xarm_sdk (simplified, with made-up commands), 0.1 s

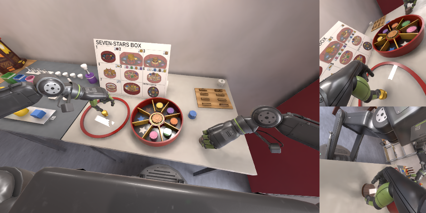R 280 -184 32, 26 22 -94, -64 77 0, 23, tips 16 20 124, 14 72 125, 7 44 68, -10 41 61, -21 40 55. L 382 309 75, 4 2 -100, -66 75 -1, 26, tips 15 -18 125, 15 -75 126, 6 -43 74, -10 -40 66, -21 -39 59. Base. Camera 93 9 505, 60 7 -80, 11 -99 0
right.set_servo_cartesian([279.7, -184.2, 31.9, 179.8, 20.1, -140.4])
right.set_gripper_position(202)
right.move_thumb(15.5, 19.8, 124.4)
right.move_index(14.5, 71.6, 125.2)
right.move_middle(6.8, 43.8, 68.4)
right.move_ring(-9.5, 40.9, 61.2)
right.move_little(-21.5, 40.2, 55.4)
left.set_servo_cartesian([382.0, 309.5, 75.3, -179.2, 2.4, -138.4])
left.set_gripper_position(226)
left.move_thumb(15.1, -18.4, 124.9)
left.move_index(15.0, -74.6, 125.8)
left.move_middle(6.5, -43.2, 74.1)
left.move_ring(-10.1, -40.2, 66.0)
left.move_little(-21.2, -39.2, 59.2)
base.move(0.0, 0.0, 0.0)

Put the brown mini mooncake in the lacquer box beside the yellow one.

right.set_servo_cartesian([280.0, -184.3, 31.8, 179.7, 20.1, -140.5])
right.set_gripper_position(73)
right.move_thumb(15.9, 24.0, 123.9)
right.move_index(14.9, 67.2, 124.5)
right.move_middle(6.7, 43.8, 69.1)
right.move_ring(-9.6, 41.1, 61.0)
right.move_little(-21.3, 39.7, 55.4)
left.set_servo_cartesian([375.5, 332.7, 66.0, -179.3, 0.1, -140.2])
left.set_gripper_position(225)
left.move_thumb(14.9, -18.1, 124.9)
left.move_index(15.0, -74.3, 125.6)
left.move_middle(6.4, -43.3, 73.9)
left.move_ring(-10.2, -40.5, 65.4)
left.move_little(-21.2, -39.6, 58.8)
base.move(-0.1, 0.0, 0.0)
